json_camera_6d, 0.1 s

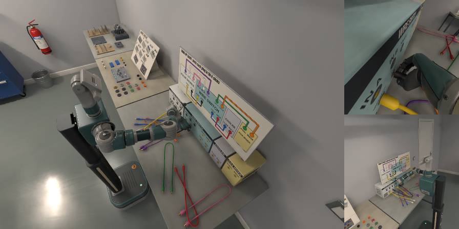R 133 105 1333, 37 43 82, 50 65 -56, 17, tips 12 29 124, 23 61 125, 3 61 124, -10 43 56, -22 42 51. Base. Camera 1979, 1 -65 -76
{"arm": {"position": [0.133, 0.105, 1.333], "rotation": [0.781, -0.624, -0.025, 0.504, 0.653, -0.565], "gripper": 0.017, "thumb": [0.012, 0.029, 0.124], "index": [0.023, 0.061, 0.125], "middle": [0.003, 0.061, 0.124], "ring": [-0.010, 0.043, 0.056], "little": [-0.022, 0.042, 0.051]}, "base": [0.000, 0.000, 0.000]}

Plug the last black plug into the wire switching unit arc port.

{"arm": {"position": [0.140, 0.101, 1.336], "rotation": [0.779, -0.626, -0.035, 0.504, 0.659, -0.559], "gripper": 0.001, "thumb": [0.016, 0.068, 0.105], "index": [0.020, 0.042, 0.117], "middle": [0.005, 0.039, 0.112], "ring": [-0.010, 0.043, 0.056], "little": [-0.022, 0.042, 0.051]}, "base": [0.000, 0.000, -0.001]}
